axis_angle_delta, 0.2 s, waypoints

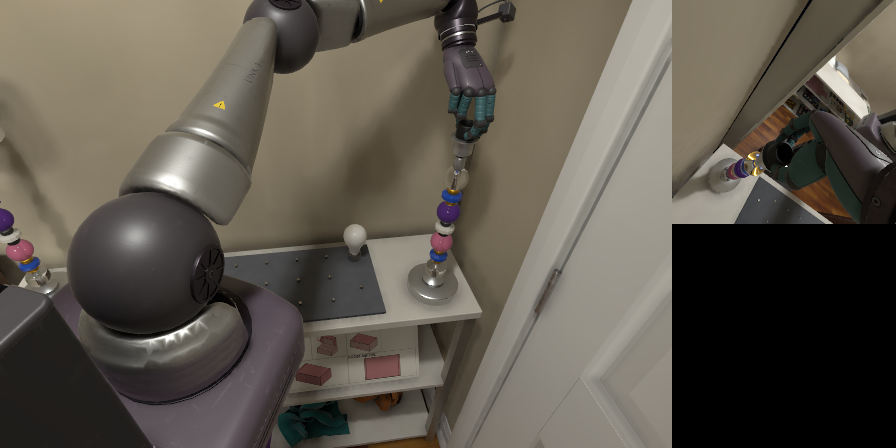R 602 -247 437, 0 0 -100, -85 -52 0, 29, tips 13 24 124, 24 68 125, 6 68 125, -10 43 56, -22 42 51. Base. Camera -117 -219 765, 74 23 -64, 30 -95 0

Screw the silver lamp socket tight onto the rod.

position: -0.1 0.0 0.0; rotation: 0.55 0.43 -0.71 0.8; gripper: 1.4; thumb: 0.6 2.2 -0.6; index: -0.1 -1.0 -0.3; middle: 0.0 -0.9 -0.3; ring: 0.0 0.1 0.0; little: 0.1 -0.1 0.1
base: 0.0 0.0 0.0
